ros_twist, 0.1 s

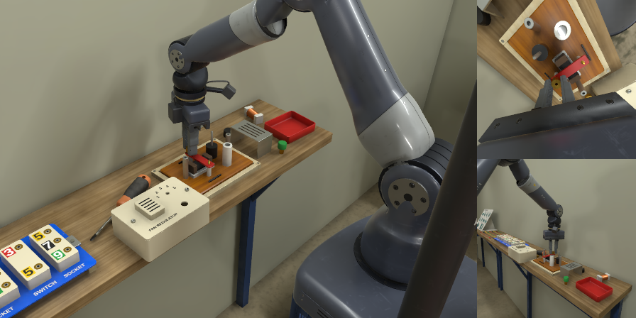R 560 102 67, 0 1 -100, -97 24 0, 19. Base. Camera -242 671 720, 61 -55 -57, -64 -76 4

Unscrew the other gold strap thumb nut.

twist: {linear: {x: 0.000, y: 0.000, z: 0.000}, angular: {x: -0.02, y: 0.00, z: 2.22}}
gripper: {position: 0.000}
cmd_vel: {linear: {x: 0.000, y: 0.000}, angular: {z: 0.00}}
